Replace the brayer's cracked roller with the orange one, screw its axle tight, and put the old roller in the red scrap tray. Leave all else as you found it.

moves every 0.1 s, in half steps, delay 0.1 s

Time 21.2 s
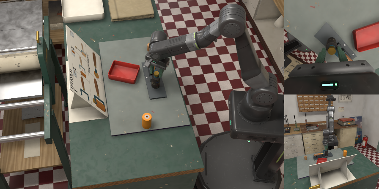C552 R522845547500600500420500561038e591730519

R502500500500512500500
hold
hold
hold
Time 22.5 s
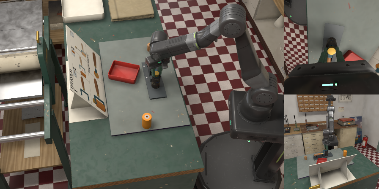C552 R522845547500600500420500439025e591730519

R502498498500390500500
R502498498500392498500
R502498498500392498500
R502498498498392498500
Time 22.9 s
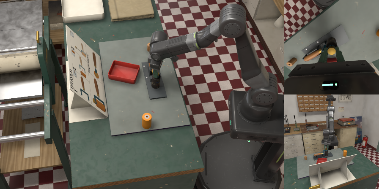C552 R522845547500600500502500400025e591730519

R502498498498392500500
R502498498500390500500
R502498498500390500500
R502498500500392498500
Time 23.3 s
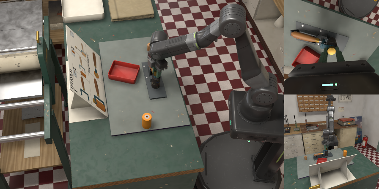C552 R522845547500600500569500427025e591730519

R502498500500392500500
R502498500500392500500
R502498498500392500500
R502498498500390500500
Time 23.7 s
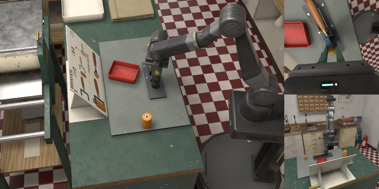C552 R522845547500600500600500502025e591730519

R502498500500390500500
R502498500500392500500
R502498500502392500500
R502498498502398500513
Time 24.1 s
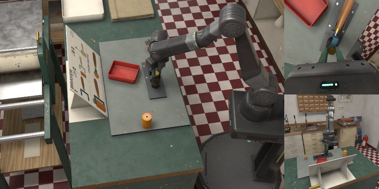C552 R522845547500600500566500575025e591730519

R502498500500430500500
R502498500500466500500
hold
R502498498502498500500
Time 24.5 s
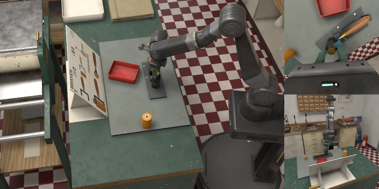C552 R522845547500600500537500593038e591730519

hold
R502500498500500500500
hold
R502498500
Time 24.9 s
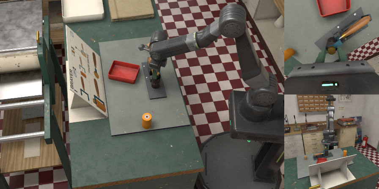C552 R522845547500600500536500593038e591730519

hold
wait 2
R502500498500546500500
R502500498500594500500
R502498500500608500500
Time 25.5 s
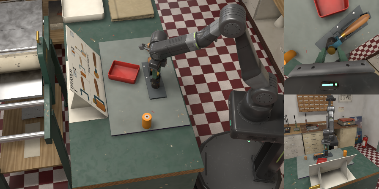C552 R522845547500600500558500581038e591730519

R502498500500608500500
R502498500500608500500
R502498498500608500500
R502498498500608500500
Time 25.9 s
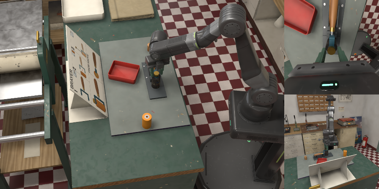C552 R522845547500600500599500512038e591730519

R502500498500608500500
R500500500500610500500
R500498500500610500500
R502498500500608500500
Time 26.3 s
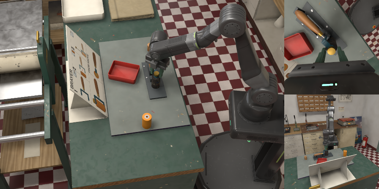C552 R522845547500600500575500434038e591730519

R504498499500608500500
R502498498500608500500
R500498500500608500500
R502500500500608500500
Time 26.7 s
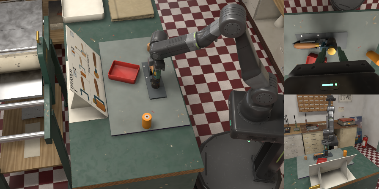C552 R522845547500600500502500400038e591730519

R502500498500610500500
R502498498500610500500
R502498500500608500500
R502498500500608500500
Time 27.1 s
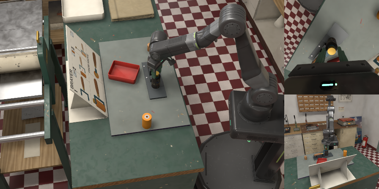C552 R522845547500600500427500432038e591730519

R502498498500608500500
R502498498500608500500
R502500500500608500500
R502500500500608500500
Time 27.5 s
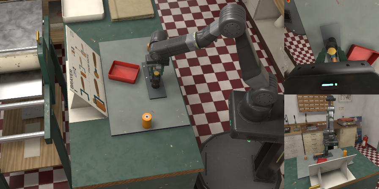C552 R522845547500600500400500508038e591730519

R502498498500602500461
R502498498500570502500
R502498500502534502500
R502498500502512500500
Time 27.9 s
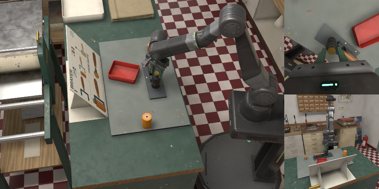C552 R522845547500600500424500565038e591730519

hold
hold
hold
hold
R500500498500454500500
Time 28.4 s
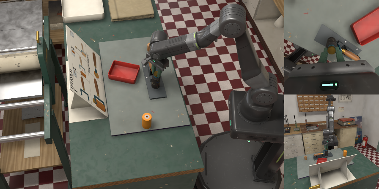C552 R522845547500600500426500568025e591730519

R500498498500406500500
R502498498500392500500
R502500498500392500500
R502500498500392500500
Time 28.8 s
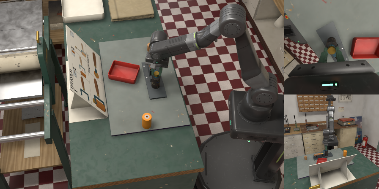C552 R522845547500600500400500497025e591730519

R502500498500392500500
R502500498500392498500
R502500498500390498500
R504500499500390498500
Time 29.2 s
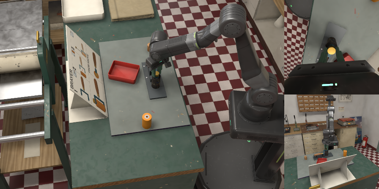C552 R522845547500600500435500424025e591730519

R504500501500392500500
R504500501500392498500
R502500500500392498500
R502500500500392498500
